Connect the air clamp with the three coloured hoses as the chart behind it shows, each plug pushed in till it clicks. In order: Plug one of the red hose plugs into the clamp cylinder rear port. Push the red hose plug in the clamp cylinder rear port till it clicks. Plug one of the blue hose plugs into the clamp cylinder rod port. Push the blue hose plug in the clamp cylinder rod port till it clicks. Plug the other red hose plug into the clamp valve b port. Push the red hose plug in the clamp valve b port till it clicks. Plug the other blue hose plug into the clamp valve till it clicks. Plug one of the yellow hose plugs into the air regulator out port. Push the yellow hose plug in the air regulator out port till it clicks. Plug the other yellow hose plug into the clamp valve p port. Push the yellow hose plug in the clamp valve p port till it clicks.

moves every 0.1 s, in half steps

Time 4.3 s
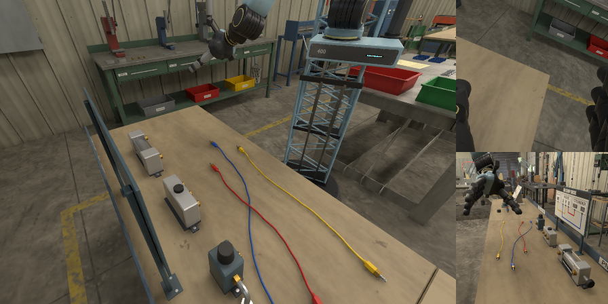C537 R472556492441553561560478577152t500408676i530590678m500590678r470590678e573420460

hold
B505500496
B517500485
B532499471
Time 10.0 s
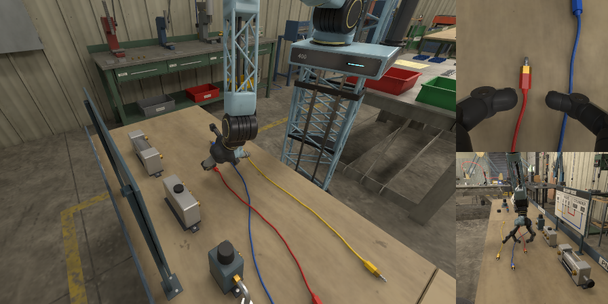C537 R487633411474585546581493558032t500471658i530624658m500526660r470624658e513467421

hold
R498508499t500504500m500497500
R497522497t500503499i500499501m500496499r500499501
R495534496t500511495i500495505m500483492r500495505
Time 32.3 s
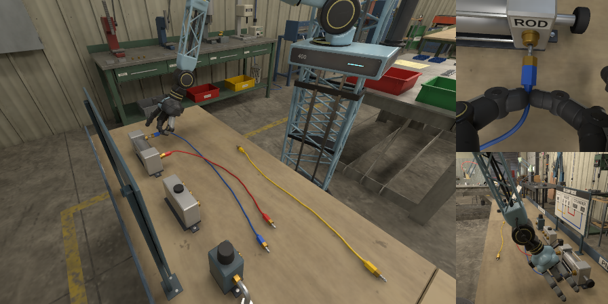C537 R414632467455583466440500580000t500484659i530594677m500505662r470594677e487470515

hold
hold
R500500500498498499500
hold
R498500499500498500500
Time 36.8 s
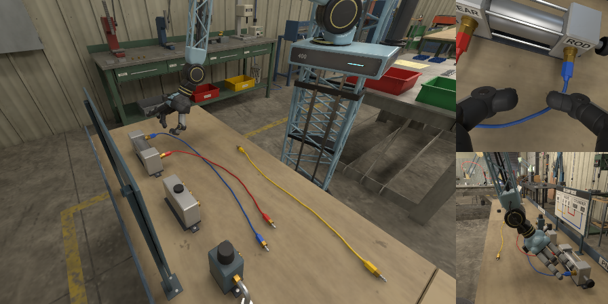C537 R429622454452582469428483567033t500471658i530624658m500527660r470625657e491456499

R576496433518482513500i500502498e513480412
R573500430515482511500
R572504427513480510500
R574504424514480508500
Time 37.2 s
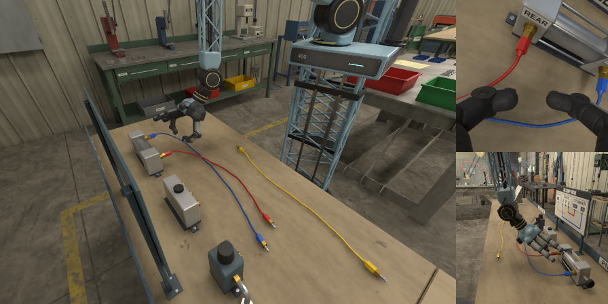C537 R445622439449581470421470553032t500471658i530625657m500527660r470625657e494453479

R575502426512482508500
R575502426510482507500
R575504426509480504500
R574504424508480501500
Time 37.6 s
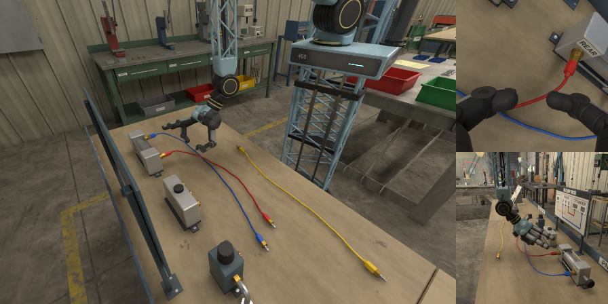C537 R461623423450581469416463539032t500471658i530625657m500527660r470625657e500452457

R573504425506480501500
R573504425506478501500
R573504425504478500500
R573504425503478497500
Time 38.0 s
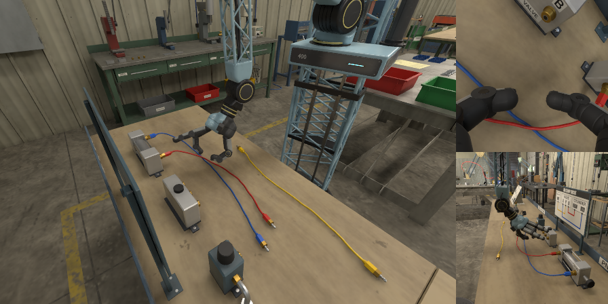C537 R477624406455582465411461523032t500471658i530625657m500527660r470625657e507451442

R572504427502476495500
R570502426503476493500
R573502425502476490500
R573502425500474489500
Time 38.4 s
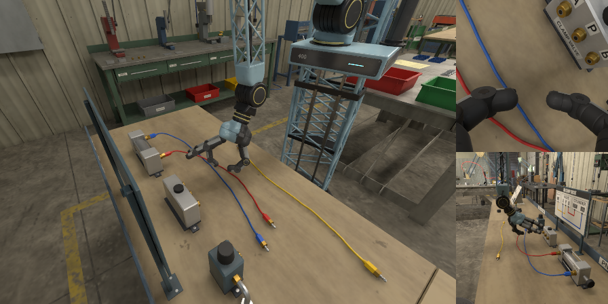C537 R493624390467585459406466506032t500471658i530625657m500527660r470625657e513451433

R570502426499472487500
R570504428500472485500
R570506426499470482500
R570508426496468479500
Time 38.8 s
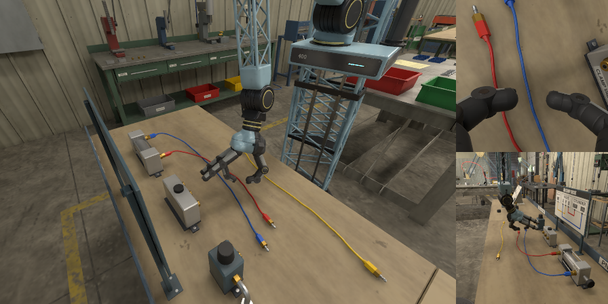C537 R509626374486588454404476485032t500471658i530625657m500527660r470625657e514452431

R564512430495470478500
R557516436495470478500
R551526444494470480500
R543534453493474481500
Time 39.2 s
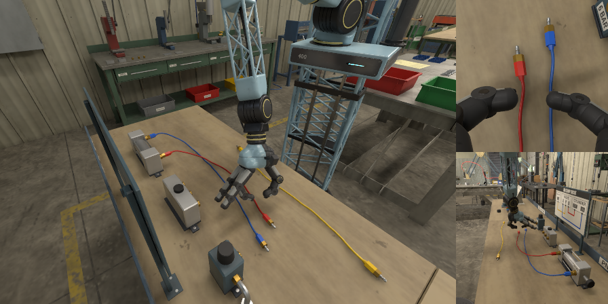C537 R522630360509587451407489465032t500471658i530625657m500527660r470625657e504462437

R527542470493480486500
R514542484495486491500
R505528494
R501510498496498498500
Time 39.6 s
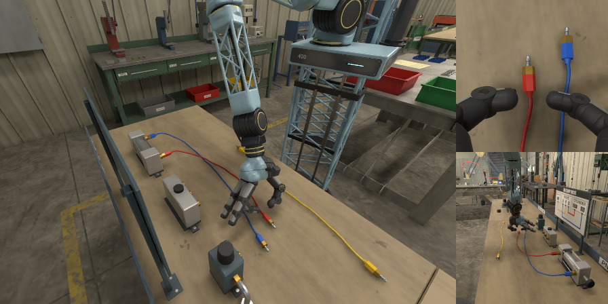C537 R525637357517585450410493457032t500471658i530625657m500527660r470625657e495476442

hold
hold
hold
hold
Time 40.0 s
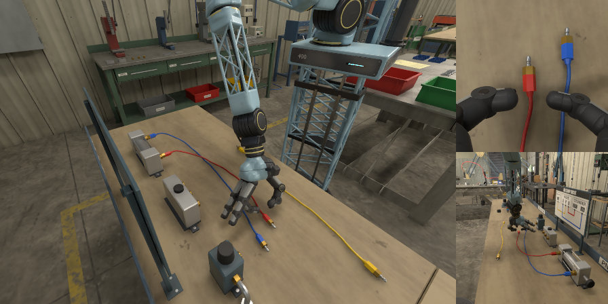C537 R525637357517584449410493457032t500471658i530625657m500527660r470625657e494477444

R498500499
R499500497
hold
hold
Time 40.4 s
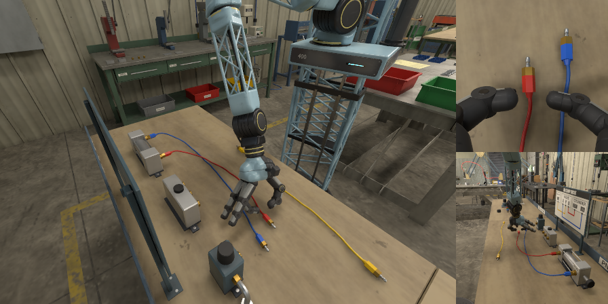C537 R525637356517584449410493457032t500471658i530625657m500527660r470625657e494477444

hold
R496514505500492500500t500501500m500499500
R493526506500486500500t500504500m500495500
R494530504500488500500
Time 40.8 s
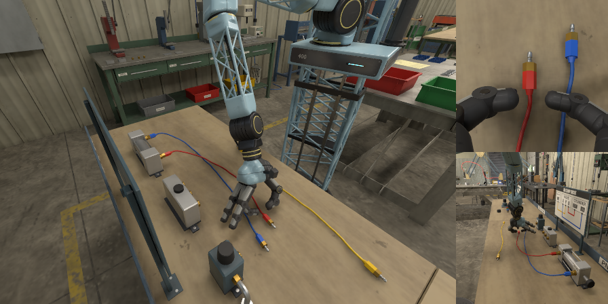C537 R524641357520584451413493451028t500473658i530625657m500524660r470625657e492481446

R498528504500494500500t500503499i500499501m500495498r500499501
R502524501t500511495i500495504m500483491r500496504
R500518500500498500500t500501500i500500499m500498500r500500499
Rt500502502i500502498m500499503
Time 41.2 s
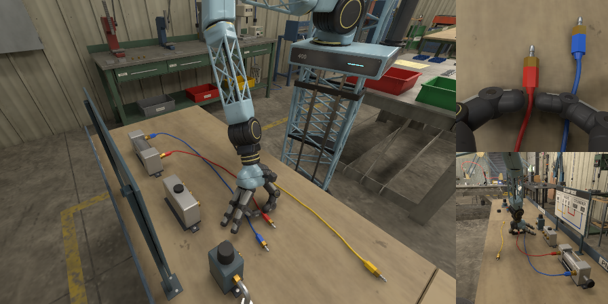C537 R524645358521584451414491449013t500479655i530622659m500515657r470624657e490486446

Rt500501503m500500505
Rt500502502r500501499
Rt500503501m500495500
R501508498t500504501m500495500
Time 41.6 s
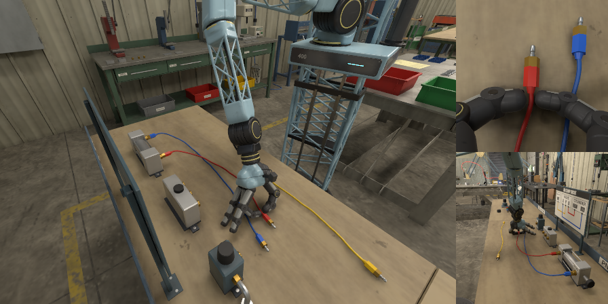C537 R524645358521585451414492449008t500482657i530625656m500513660r470624657e490486446

Rm500495500
Rt500503501m500495500
Rt500503501m500495500
Rt500503501m500494499
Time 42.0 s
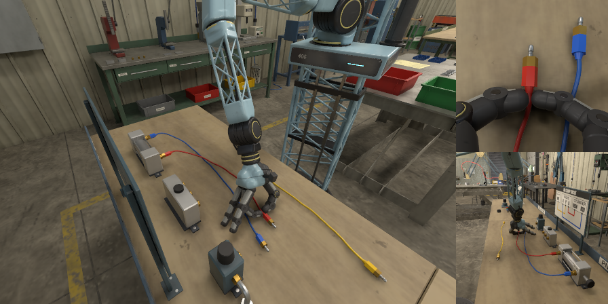C537 R524645358521585451414492449002t500484657i530625656m500509661r470624657e490486446

Rt500500501m500497498
Rt500511494i500495504m500481487r500498502
Rt500520487i500493506m500468474r500495505
R500504500t500525482i500493506m500462464r500491508
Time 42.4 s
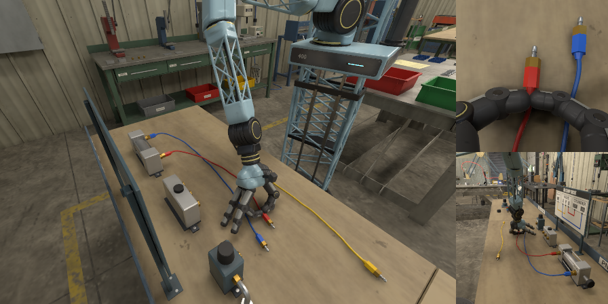C537 R524645358520585451414491449000t500487656i530620661m500506660r470624657e490486445

R500496500t500524484i500492506m500463466
R502488501i500492506
R502482501t500524482i500492505m500462466r500491507
R501476498t500526481i500492505m500461464r500491507
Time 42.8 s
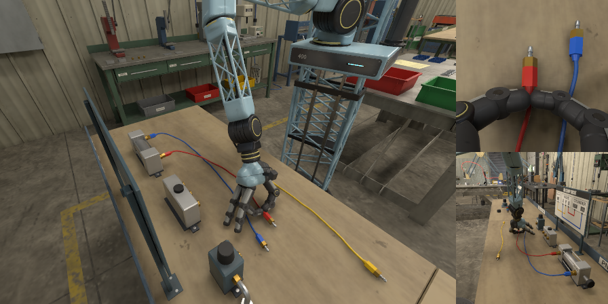C537 R524642358521585451414492449000t500486657i530610667m500507660r470615665e491484446

R501472498t500525482i500492505m500462466r500492506
R500480500t500522485i500492505m500466472r500492505
Rt500519487i500492505m500469476r500491506
Rt500517489i500491504m500473480r500493504
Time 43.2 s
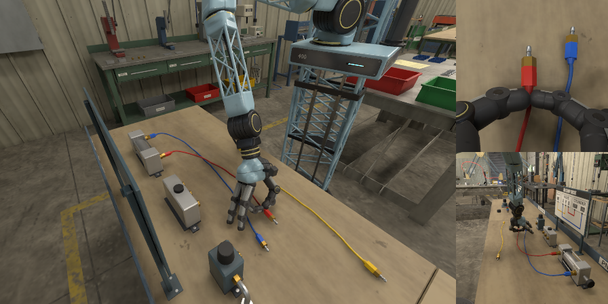C537 R524639357522585451414493449000t500486658i530601673m500507661r470605672e491481448

Rt500514492i500491504m500478485r500495503
Rt500514491i500492504r500499500
Ri500496502r500500499
Ri500499501m500477484
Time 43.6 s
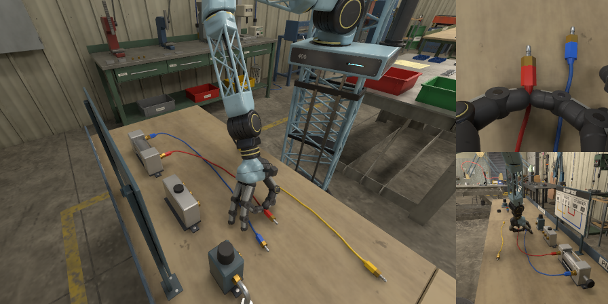C537 R524639357522585451414493449000t500486659i530593677m500507662r470602673e491481448

R499496502500502500500r500497501
R498474505503510503500i500501499r500495503
R494454508504518506500r500494503
R490452513504524511500t500516489i500501499m500475482
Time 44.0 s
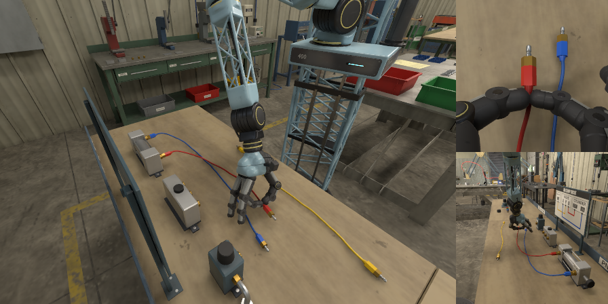C537 R523632359515586451410491457000t500486659i530593677m500507662r470596676e495472444

R482464520505530513500t500518488m500472479r500499500e582408425
R477472522504532515500t500521485i500501500m500469474r500499500e589422419
R476480524502534516500t500523483m500465470e579442430
R473486530500534515500t500525481m500463466
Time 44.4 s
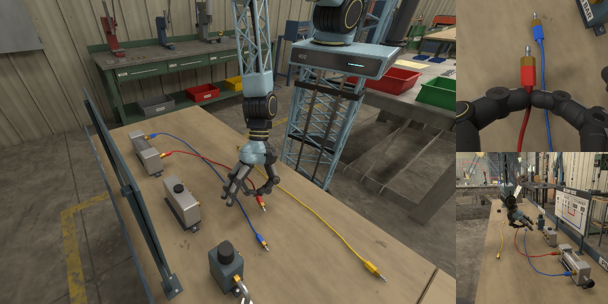C537 R518627364494587451404482480000t500486659i530595676m500507661r470595676e511457431

R468490532500534515500t500527479m500460462
R466492533499536513500
R466494533496536509500
R463496538495536506500
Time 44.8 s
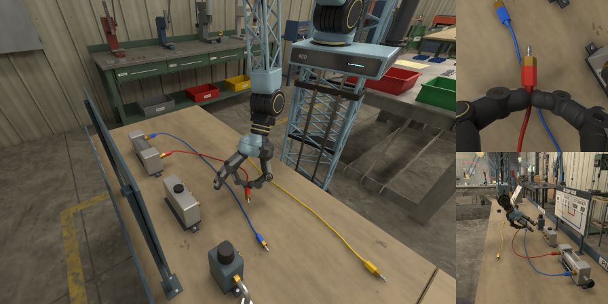C537 R510625371476585453403475506000t500487659i530595676m500507661r470595676e519453424

R460498541494536504500
R460500541494536499500
R458500540493534497500
R458500540492534494500
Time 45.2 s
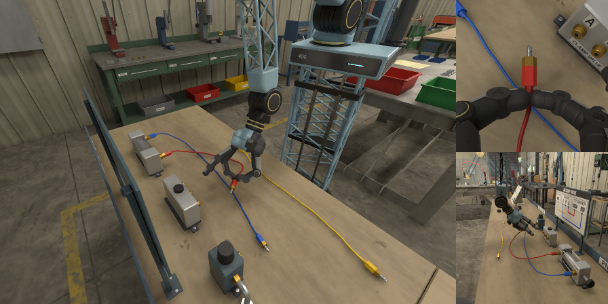C537 R501625380465583456408478532000t500487659i530595676m500507661r470595676e516454427

R457502542493534492500
R458504540493534492500
R459504538493532490500
R459506537492532490500
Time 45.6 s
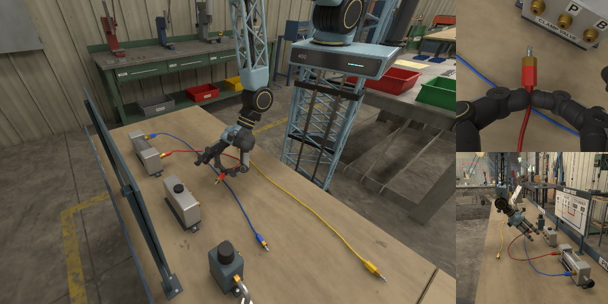C537 R492626388460583461418486555000t500487659i530595676m500507661r470595676e509455436

R460506535492534490500
R457510531493534490500
R453512523493532490500
R449516510493530490500
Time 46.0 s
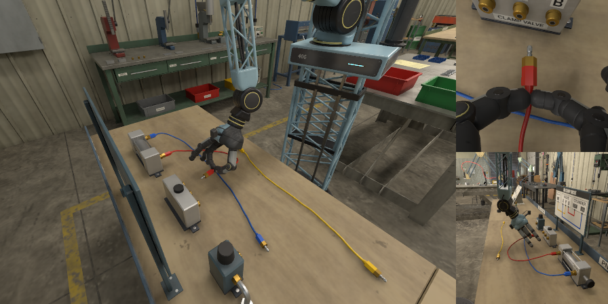C537 R482628395458584467433496574000t500487659i530595676m500507661r470595676e503457443

R445520500494528493500
R453522488496520498500
R463518481498512499500
R477508488498506499500
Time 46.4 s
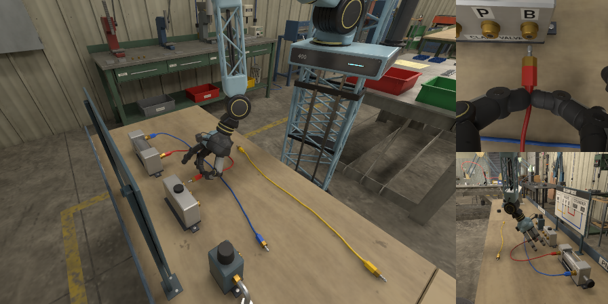C537 R472632392456584470444500583000t500487659i530594676m500507661r470595676e501462443

R493502497
Rt500526480i500499500m500461464r500499500
Rt500523483i500495502m500464470r500495502
Rt500520486i500492503m500468475r500491503
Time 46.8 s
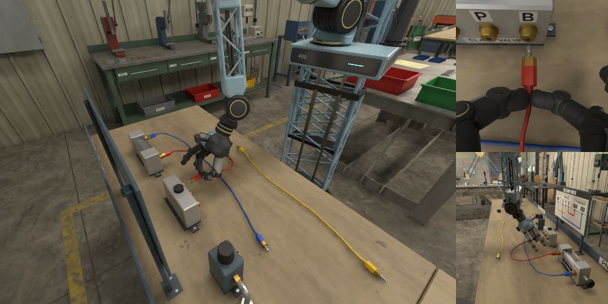C537 R472632392456584470444500583000t500486659i530592677m500507662r470592677e500462443

Rt500517488i500492503m500472479r500492503
Rt500514491i500497501m500477484r500497501
Ri500503499r500503499
Ri500505498r500506498
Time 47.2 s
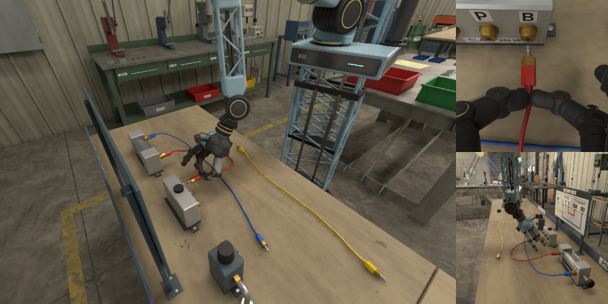C537 R472632392455584470444500583000t500486659i530588679m500507662r470588679e500462443

Ri500506498r500506498
hold
R499500497i500503499r500502499
R494500495499500502500r500502499
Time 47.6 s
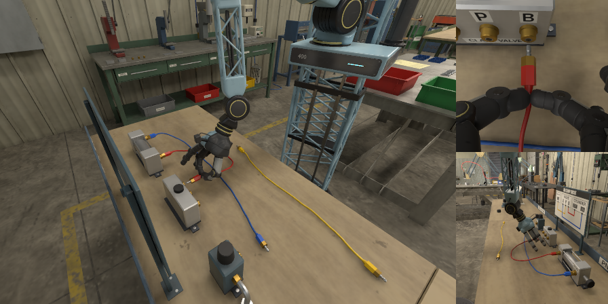C537 R472633392455584470444500583000t500486659i530593677m500507662r470593677e500462443

R492498494
R495498496
hold
R500500500
hold
R498500499
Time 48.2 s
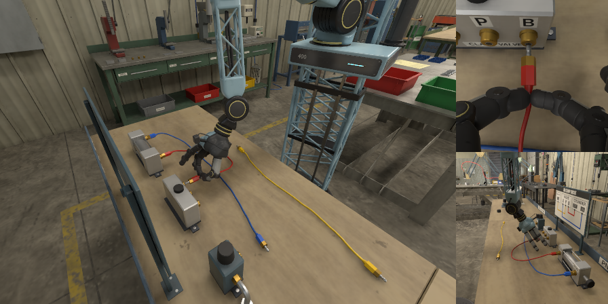C537 R471632391455584470444500583000t500486660i530594677m500507662r470594676e500463443

R497500497
R494500495
R492500494
hold
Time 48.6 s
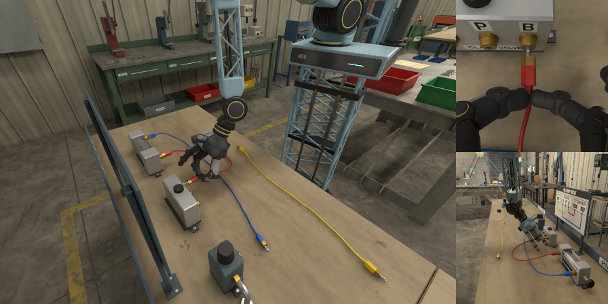C537 R469633390455584470444500583000t500486659i530594677m500507662r470594676e501463442

hold
R492498494t500516489m500475481
R487500490t500515490m500476483
R482500487t500516489m500475482
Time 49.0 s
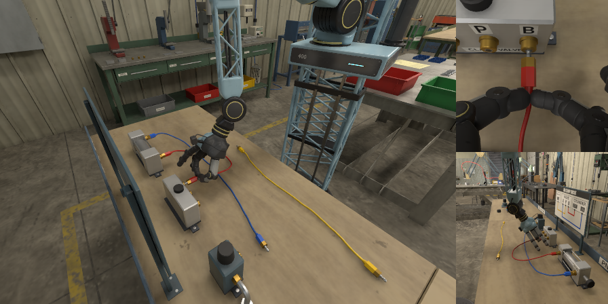C537 R469633389455584470444500583000t500486659i530594677m500507662r470594676e501463442

R476498485t500518487i500501499m500471478
R478498486t500521485m500468474
R476496485t500523483m500465470
R472496483t500525481m500462466
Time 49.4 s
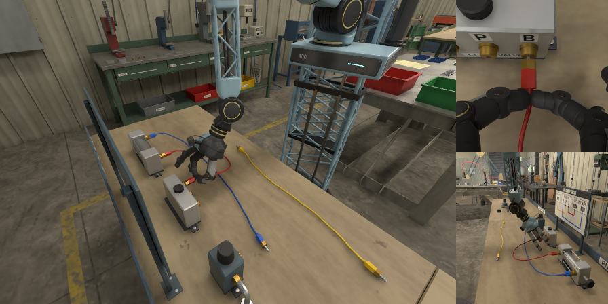C537 R467632388456584470444500583000t500486659i530594676m500507661r470594676e501463441

R471496482t500527479m500459462
hold
R477496488
hold
hold
